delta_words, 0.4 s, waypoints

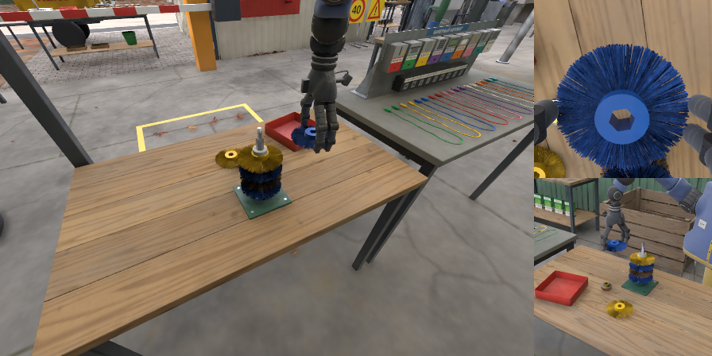R 135 335 561, 0 100 -1, 23 -1 -97, 120, tips 0 -72 177, 15 70 178, -15 70 178. Camera 535, 0 68 73, 100 0 0

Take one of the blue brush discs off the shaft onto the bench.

R right 37 down 115 away 16 tipaway 0 close 15t500524501i500479501m500481501
